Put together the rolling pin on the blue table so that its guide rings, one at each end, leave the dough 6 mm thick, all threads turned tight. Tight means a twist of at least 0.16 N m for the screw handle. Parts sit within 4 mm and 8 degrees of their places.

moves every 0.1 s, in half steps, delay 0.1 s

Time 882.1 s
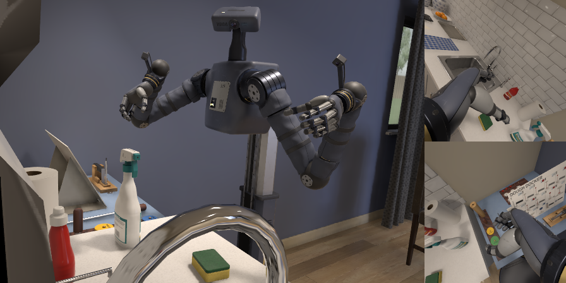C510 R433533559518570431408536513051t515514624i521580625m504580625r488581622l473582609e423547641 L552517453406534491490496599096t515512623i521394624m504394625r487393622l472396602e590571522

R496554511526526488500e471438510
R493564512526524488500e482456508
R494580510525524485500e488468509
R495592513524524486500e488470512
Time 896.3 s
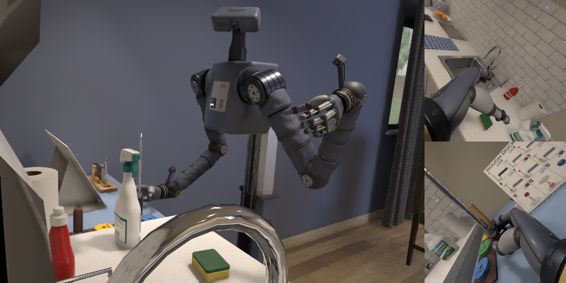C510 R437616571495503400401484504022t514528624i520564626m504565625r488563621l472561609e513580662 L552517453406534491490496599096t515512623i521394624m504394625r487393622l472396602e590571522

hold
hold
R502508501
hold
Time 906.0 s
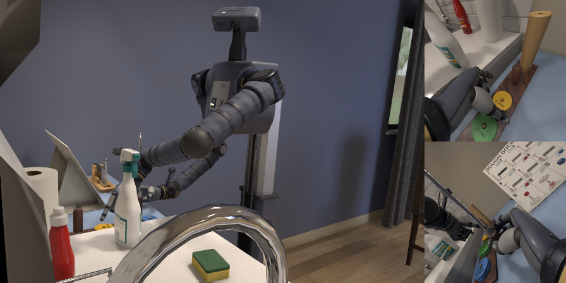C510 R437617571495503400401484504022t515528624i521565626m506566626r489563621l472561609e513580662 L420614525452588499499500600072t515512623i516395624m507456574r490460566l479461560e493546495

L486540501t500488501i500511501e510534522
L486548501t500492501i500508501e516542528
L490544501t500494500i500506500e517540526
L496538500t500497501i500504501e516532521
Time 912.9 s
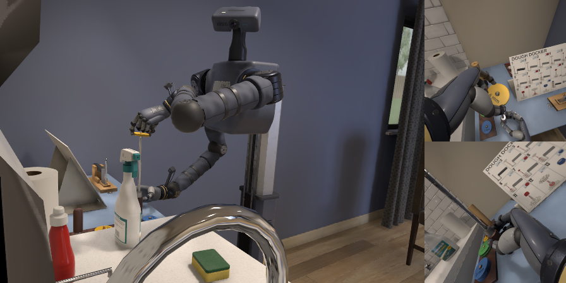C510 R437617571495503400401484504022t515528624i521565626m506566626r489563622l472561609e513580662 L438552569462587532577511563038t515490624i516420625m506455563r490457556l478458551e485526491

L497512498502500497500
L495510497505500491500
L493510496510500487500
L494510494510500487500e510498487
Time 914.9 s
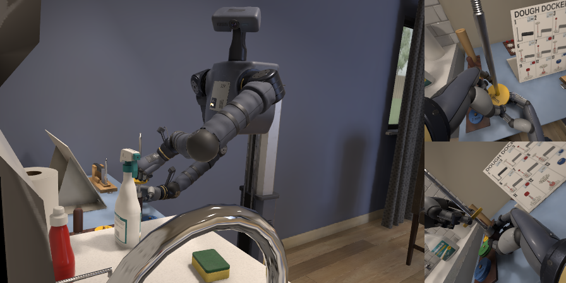C510 R437617571495503400401484504022t515528624i521565626m506566626r489563622l472561609e513580662 L437599569470588537578500563038t515490624i516420625m506455563r490457556l478458551e497547492

L498530499
L498524499
L498516499t500481498
L500512500t500486499i501514499
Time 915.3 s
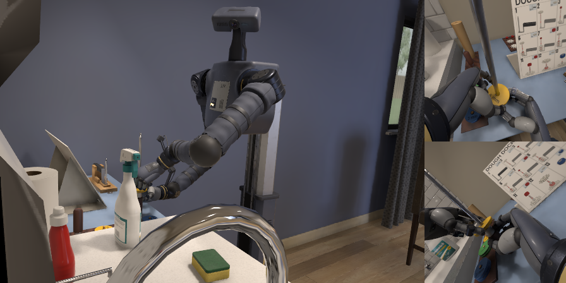C510 R437617571495503400401484504022t515528624i521565626m506566626r489563622l472561609e513580662 L437607569470588537578500563038t515490624i516420625m506455563r490457556l478458551e499550493

L500506500t500495500i500505500
Lt500501500i500499500
Lt500502500i500498500
L498502499t500503500i500497500
Lt500504500i500496500
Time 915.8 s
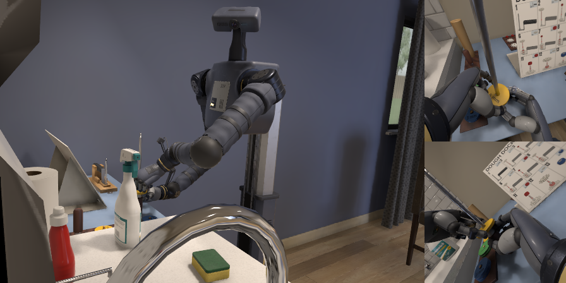C510 R437617571495503400401484504022t515528624i521565626m506566626r489563622l472561609e513580662 L437608569470588537578500563041t515492624i515417625m506455563r490457556l478458551e500551493

Lt500509500i500489500m500501505r500502504l501502503
Lt500506500i500491500m500502507r500501503l500501503
Lm500502508r500502507l500501504
Lm500500506r500501504l500501502
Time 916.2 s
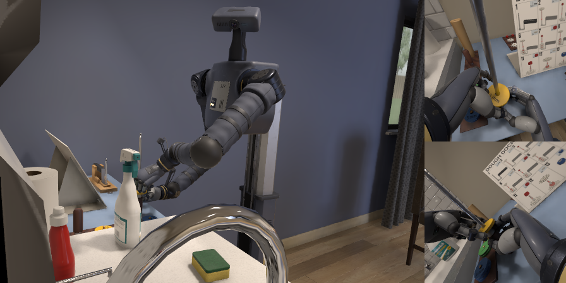C510 R437617571495503400401484504022t515528624i521565626m506566626r489563622l472561609e513580662 L437608569470588537578500563052t515499625i515408626m506457568r490458559l478459554e500551493

Lm500499504r500500504l501502504
Lr500500502l501501504
Lr500500502
Lm500500501r500500502l500500502
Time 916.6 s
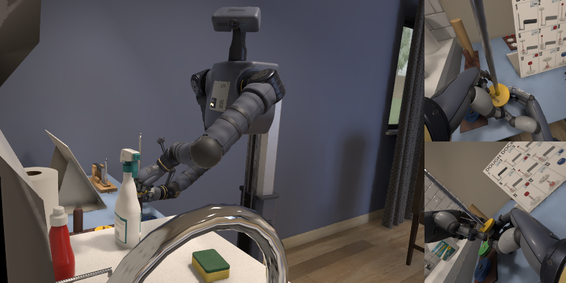C510 R437617571495503400401484504022t515528624i521565626m506566626r489563622l472561609e513580662 L437608569470588537578500563053t515499625i515407625m506456573r490459564l479461558e500551493

Lr500500502
L501500498r500501501
L511494486r500501501e505488484
L522486471
L529474452
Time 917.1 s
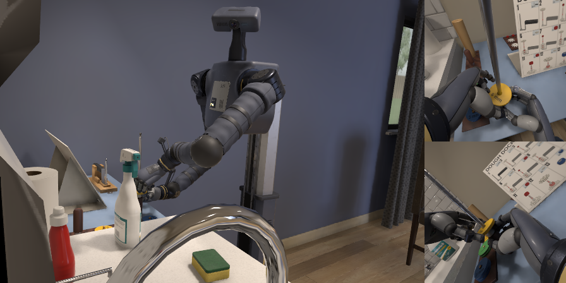C510 R437617571495503400401484504022t515528624i521565626m506566626r489563622l472561609e513580662 L439607567470588537578500563053t515499625i515407625m506456574r490460566l478461560e500550492

L530466438
L505454429500498500500e531454444
L474448426500496500500e515442451
L450444428498494499500e506442462
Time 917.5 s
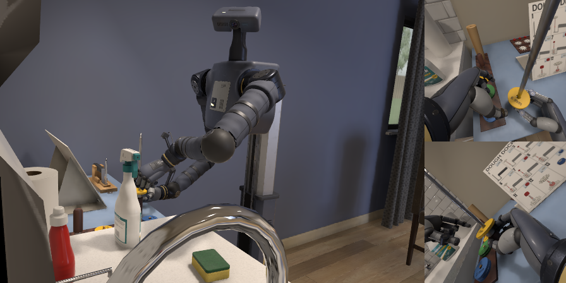C510 R437617571495503400401484504022t515528624i521565626m506566626r489563622l472561609e513580662 L442599554469588537577500564053t515499625i515407625m506456574r490460566l478461560e507544481

L440446432498494499500e501446470
L435446433500494500500e498446476
L436448432500494500500e499448478
L436448432500492500500
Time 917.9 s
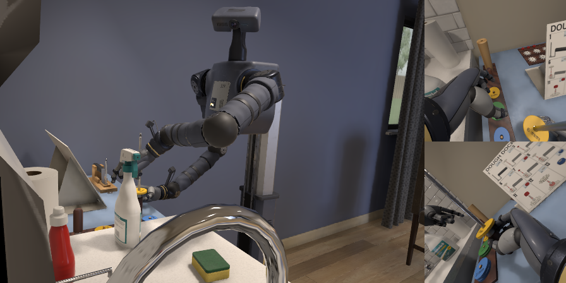C510 R437617571495503400401484504022t515528624i521565626m506566626r489563622l472561609e513580662 L429587539468588535574500567053t515499625i515407625m506456574r490460566l478461560e508532474

L433450432498492499500
L430456433498490499500e486462496
L428462434500488500500e480466502
L425468435500486500500e477474507
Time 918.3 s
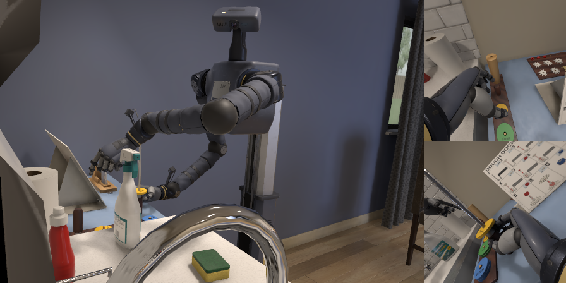C510 R437617571495503400401484504022t515528624i521565626m506566626r489563622l472561609e513580662 L413576523466588532568500573053t515499625i515407625m506456574r490460566l478461560e506521472

L423474434498482499500e467480516
L420482434498480499500e462486521
L419486436498478499500e458494528
L425492442498480499500e456494532
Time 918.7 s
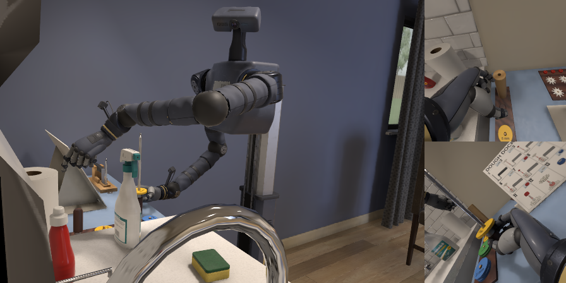C510 R437617571495503400401484504022t515528624i521565626m506566626r489563622l472561609e513580662 L399572510463589527559500580053t515499625i515407625m506456574r490460566l478461560e500518474

L434496451498480499500
L448500462497484501500
L462502473497488501500
L479502485
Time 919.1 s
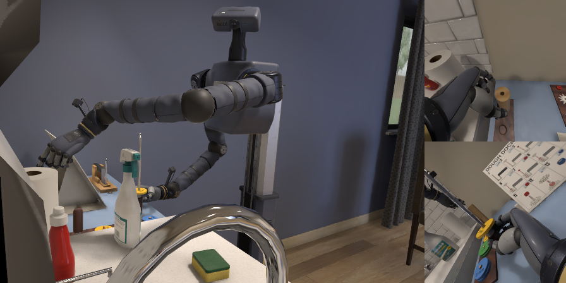C510 R437617571495503400401484504022t515528624i521565626m506566626r489563622l472561609e513580662 L386571500461589522549500587053t515499625i515407625m506456574r490460566l478461560e492517481

hold
hold
hold
hold
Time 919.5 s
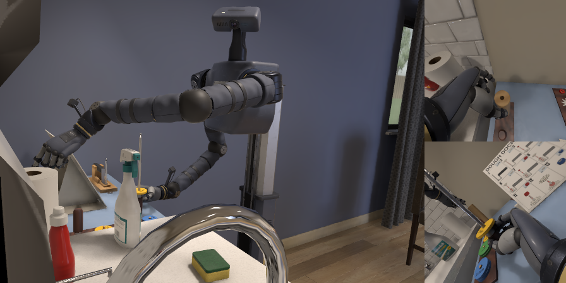C510 R437617571495503400401484504022t515528624i521565626m506566626r489563622l472561609e513580662 L384571499460590521547501588053t515499625i515407625m506456574r490460566l478461560e490518483

hold
hold
L498502499
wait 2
L500502500
hold
Lt500502500i501498500m500500504
L498500499t500506500i503493500m499497522
Lt500510499i506491499m498475542
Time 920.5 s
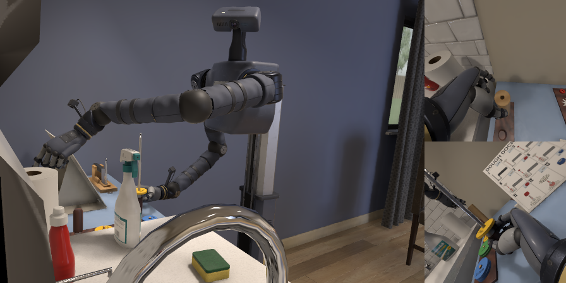C510 R437617571495503400401484504022t515528624i521565626m506566626r489563622l472561609e513580662 L384572499460590520547501588053t515500625i516407625m506456575r490460566l478461560e490518483

Lt500510499i507491499m499451544
Lt500507499i505493499m501442528
Lm502463508
Li501499500m501481501
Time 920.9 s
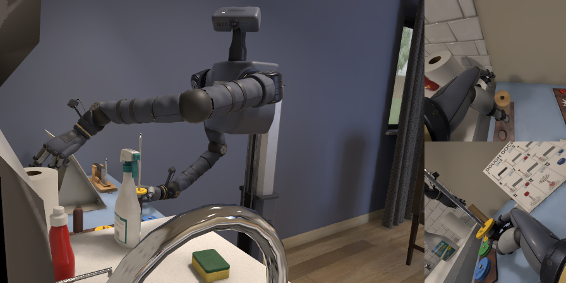C510 R437617571495503400401484504022t515528624i521565626m506566626r489563622l472561609e513580662 L384572499460590520547501588092t515511623i523395624m505413625r490460566l478461560e490518483

hold
hold
Lm500499500
L498504499t500492501i500504501m500504499
L495520501501498498500t500485501i500512501m500512499
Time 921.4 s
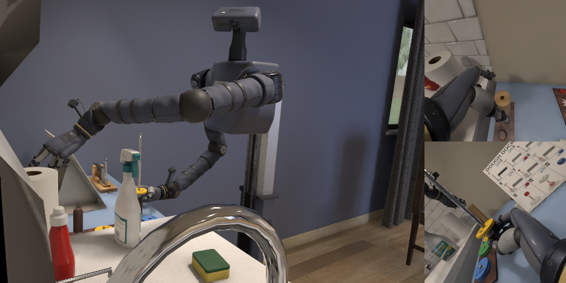C510 R437617571495503400401484504022t515528624i521565626m506566626r489563622l472561609e513580662 L384571499460590520547501588096t515512623i524394624m506394626r490460566l478461560e490518483

L490540506t500489501i500512501m500512500
Rm500492497 L489548507i500510500m500506500
L491546504t500498500i500504500m500505500e491518515
L495536501t500494500i500499500m500502500
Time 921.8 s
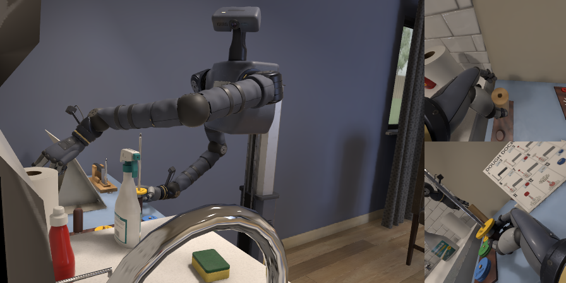C510 R437617571495503400401484504022t515528624i521565626m506566626r489563622l472561609e513580662 L383578500461590521547500589078t515499624i524407626m506406625r490460566l478461560e488521485

L497528501t500487500i500502500m500505500r500500498l501500498
L500522500t500496500i500502500m500502500r500500499l501500500
L498514499t500504500i500501500r500500501
Lt500507500r500500501l500500501
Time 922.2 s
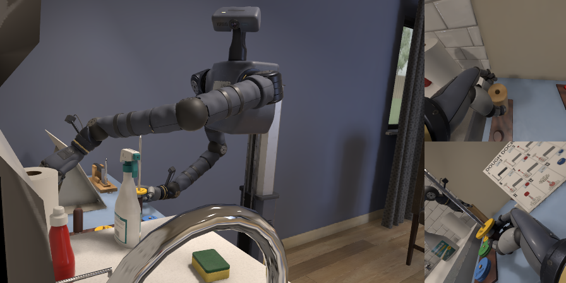C510 R437617571495503400401484504022t515528624i521565626m506566626r489563622l472561609e513580662 L382585500461590521546500589065t515490624i524410626m506410625r490460565l479461559e488524487

hold
L500502500t500496500i500503500m500504500
Li500504500m500505500
Lm500505500
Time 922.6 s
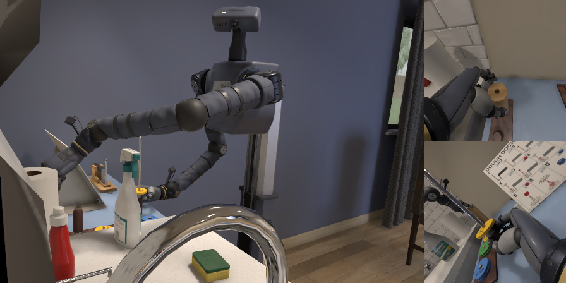C510 R437617571495503400401484504022t515528624i521565626m506566626r489563622l472561609e513580662 L382585500461590520546500589071t515496625i524410626m506410625r490460566l479461559e487525488

Lt500496500i500504500m501505500
Lt500496500i500504500m501505500
Lt500496500i500504500m500505500
Lt500496500i500504500m500505500
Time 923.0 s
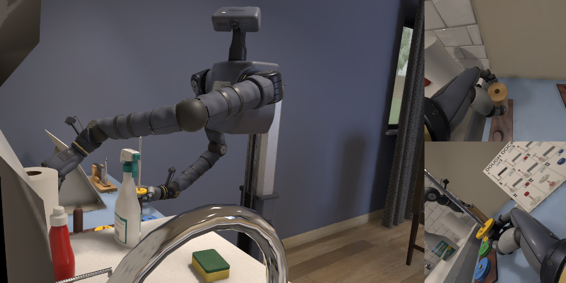C510 R437617571495503400401484504022t515528624i521565626m506566626r489563622l472561609e513580662 L382585500461590521546500589059t515490625i524415626m507417625r490460566l479461559e488525487

Lt500496500i500504500m500505500
Lt500496500i500505500m500505500
Lt500496500i500505500m500505500
Lt500496500i500505500m500505500
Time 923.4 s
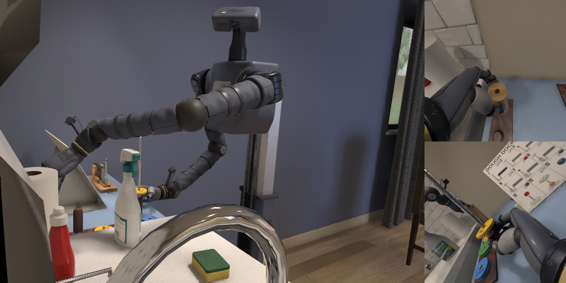C510 R437617571495503400401484504022t515528624i521565626m506566626r489563622l472561609e513580662 L382585500461590521546500589049t515486625i524420626m506423625r490460566l479461559e488525487

Lt500501500i500506500m500499500
Li500506500m500499500
Lt500496499i500502499m500502499
Lt500486498i500504499m500507499r500500498l500500498
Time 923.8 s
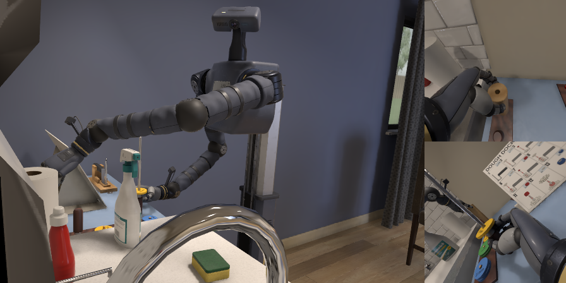C510 R437617571495503400401484504022t515528624i521565626m506566626r489563622l472561609e513580662 L382585500461590520546500589047t515487625i524426626m507424625r490460566l479461559e488525487

Lt501477496i499507498m499510497r500500497
Lt501477496i499510498m499511497r500500497l501500497
Li499512498m499512497r500500497
Lt502478496m500512497r500500497l501499497
Lr500500497
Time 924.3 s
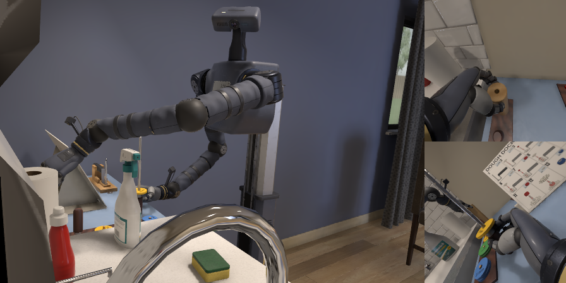C510 R437617571495503400401484504022t515528624i521565626m506566626r489563622l472561609e513580662 L382585500461590521546500589043t515484624i524426625m506426625r490460562l479461556e487525487

Lr500500497l500500498
L498498499m500511497r500500497l500500498
L498484499
L498466499
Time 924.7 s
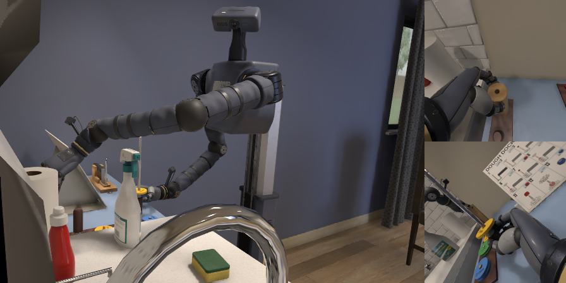C510 R437617571495503400401484504022t515528624i521565626m506566626r489563622l472561609e513580662 L382585500461590521546500589043t515484624i524426625m506426625r490460559l479460554e487525487

L497440501r500499498l500499498
L500420500e503456483
L500402500e500448484
L500394500r499498499l500499499e502444485
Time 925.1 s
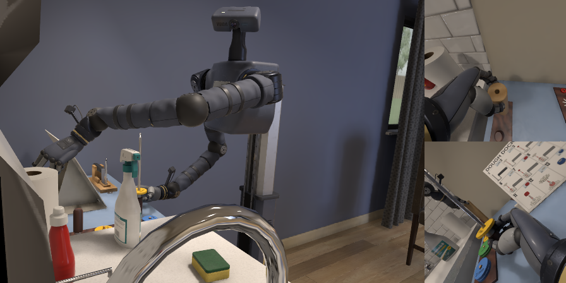C510 R437617571495503400401484504022t515528624i521565626m506566626r489563622l472561609e513580662 L382574500461590521546500589043t515484624i524426625m506426625r491459557l479459552e488519485

L502390501e500442488
L504390505500502500500
L516396524500506500500
L530406539500510500500
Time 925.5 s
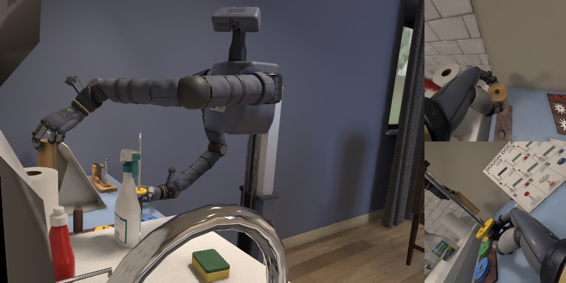C510 R437617571495503400401484504022t515528624i521565626m506566626r489563622l472561609e513580662 L383551500461590520547500588043t515484624i524426625m506426625r490458556l478458551e489507482

L543418553498512499500e519458483
L549424562498514499500e518460485
L553428564498516499500e516460489
L551430563499516502500e515464490
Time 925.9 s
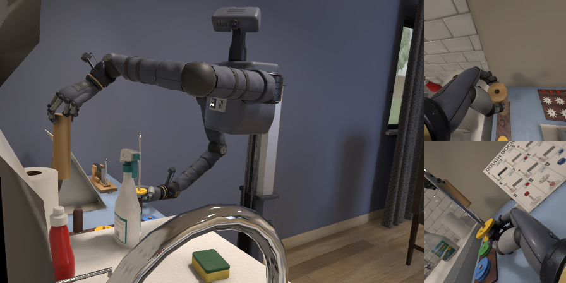C510 R437617571495503400401484504022t515528624i521565626m506566626r489563622l472561609e513580662 L391533511462590523554501584043t515484624i524426625m506426625r490458556l478458551e492499479

L554434567499516502500e513466494
L554434569498518499500e507464500
L555440572498520499500e506466501
L558444574497520501500e505466503
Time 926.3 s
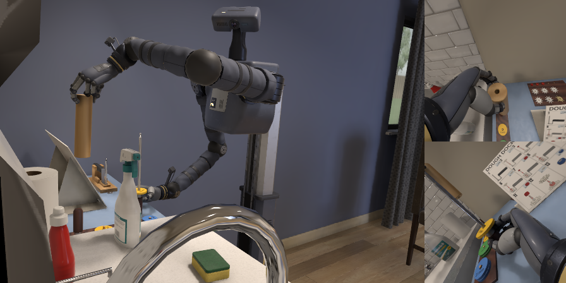C510 R437617571495503400401484504022t515528624i521565626m506566626r489563622l472561609e513580662 L403519525465590526564503577043t515484624i524426625m506426625r490458556l478458551e495491478

L560450575497522501500e504468505
L562456576498524499500e500472507
L562460579498524499500e499470509
L563462582497524501500e495470513
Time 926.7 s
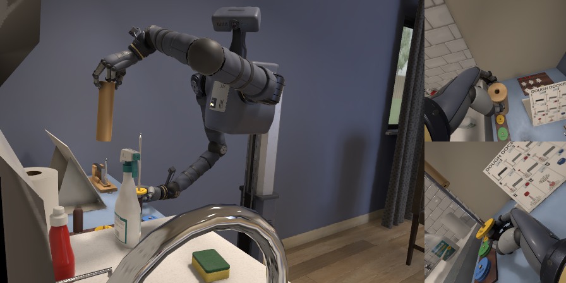C510 R437617571495503400401484504022t515528624i521565626m506566626r489563622l472561609e513580662 L416508541468590529575505566043t515484624i524426625m506426625r490458556l478458551e495484479

L563468582497524501500e492470518
L562476579497522501500
L554490569498516499500
L545504557500510500500
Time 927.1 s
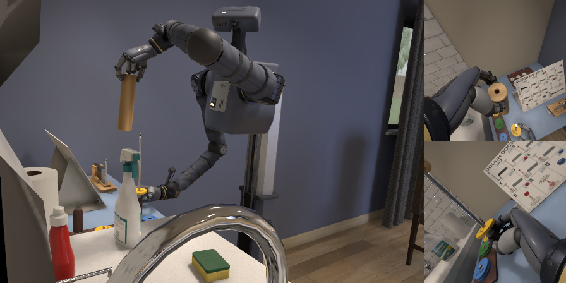C510 R437617571495503400401484504022t515528624i521565626m506566626r489563622l472561609e513580662 L430501558473591532585507552043t515484624i524426625m506426625r490458556l478458551e494478483

L534508541500506500500
L524506530500504500500
L517504519t503477496i498511498r500499500
L512502514501502498500
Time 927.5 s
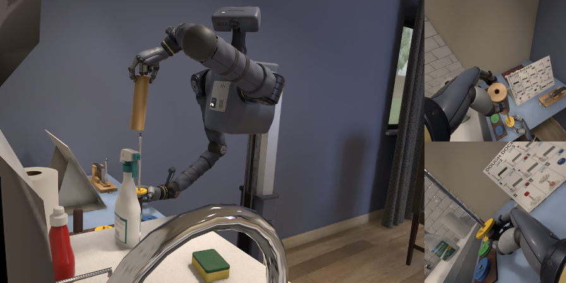C510 R437617571495503400401484504022t515528624i521565626m506566626r489563622l472561609e513580662 L439503569474591533588508547043t515484624i524426625m506426625r490458556l478458551e490476487

L507502511
L503502507500502500500
L501500503
hold
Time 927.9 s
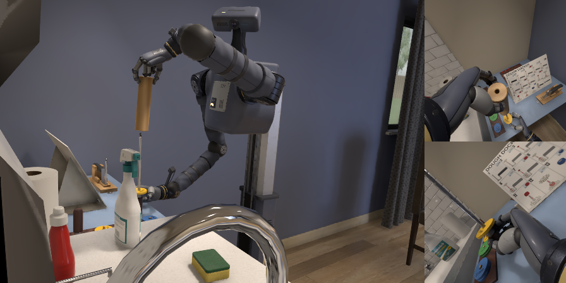C510 R437617571495503400401484504022t515528624i521565626m506566626r489563622l472561609e513580662 L440503571475591533588507547043t516484625i523426625m506426625r490457556l478458551e489476488

hold
hold
hold
L497504501
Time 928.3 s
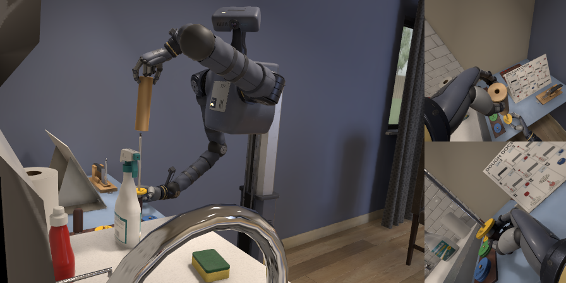C510 R437617571495503400401484504022t515528624i521565626m506566626r489563622l472561609e513580662 L440503571475591533588507546043t516484625i523426625m506426625r490457556l478458551e489476488

L496508500
L494510499
L497510498t501477495
L498510499
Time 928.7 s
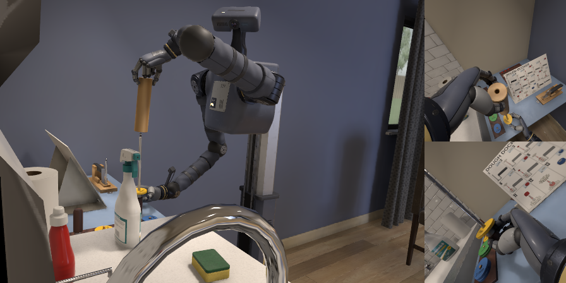C510 R437617571495503400401484504022t515528624i521565626m506566626r489563622l472561609e513580662 L440505571475591533588507546043t516484625i523426625m506426625r490457556l478458551e489477488

L502510501
L505508503499500502500
L507508504e501494503
L504508505499500502500
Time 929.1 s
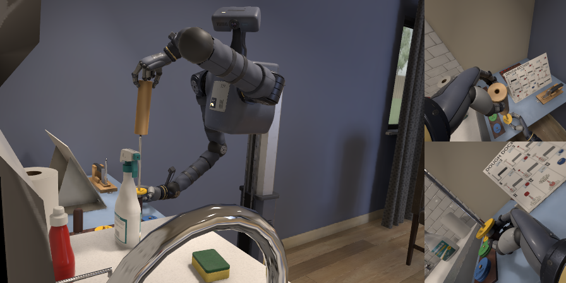C510 R437617571495503400401484504022t515528624i521565626m506566626r489563622l472561609e513580662 L440507571475591533588508546043t516484625i523426625m506426625r490457556l478458551e488478488

L504508505499500502500
L503508502
L502508501
L497508498
